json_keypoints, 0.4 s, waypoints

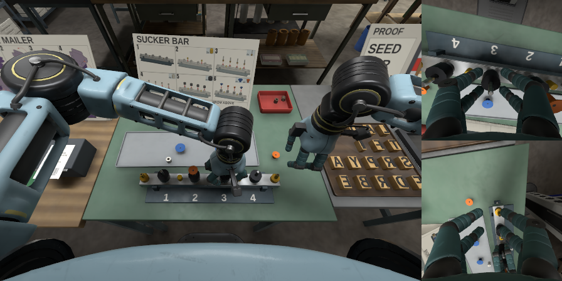R 329 -224 164, 0 -1 -100, -99 12 0, 28, tips 19 -22 131, 19 22 131, -19 22 131, -19 -22 131. L 309 -42 83, 0 1 -100, -15 99 1, 28, tips 18 22 132, 19 -22 131, -19 -22 131, -19 22 131. Base. Head 0 57. Camera 123 -2 561, 54 0 -84, 0 -100 0
{"right": {"points": [329.1, -223.3, 283.5, 352.5, -227.3, 163.5, 305.1, -221.5, 163.6], "thumb": [18.8, -22.0, 131.2], "index": [18.6, 21.9, 131.0], "middle": [-18.6, 22.1, 131.2], "ring": [-18.6, -22.1, 130.8]}, "left": {"points": [308.5, -43.0, 203.2, 305.3, -18.2, 83.4, 312.6, -65.8, 83.0], "thumb": [18.3, 22.3, 131.5], "index": [18.6, -22.1, 131.3], "middle": [-18.6, -21.9, 131.2], "ring": [-18.6, 21.6, 131.1]}, "base": [0.0, 0.0, 0.000], "head": [-0.002, 1.000]}

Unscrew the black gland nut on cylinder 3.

{"right": {"points": [329.0, -223.0, 283.5, 352.3, -227.0, 163.5, 305.2, -221.3, 163.5], "thumb": [18.8, -21.6, 131.6], "index": [18.6, 22.2, 130.6], "middle": [-18.6, 21.7, 131.6], "ring": [-18.6, -22.5, 130.9]}, "left": {"points": [308.3, -42.6, 199.8, 305.4, -18.4, 79.9, 312.6, -65.6, 79.7], "thumb": [18.3, 22.7, 131.5], "index": [18.6, -21.7, 131.4], "middle": [-18.6, -22.6, 131.4], "ring": [-18.6, 21.9, 131.2]}, "head": [-0.004, 1.000]}
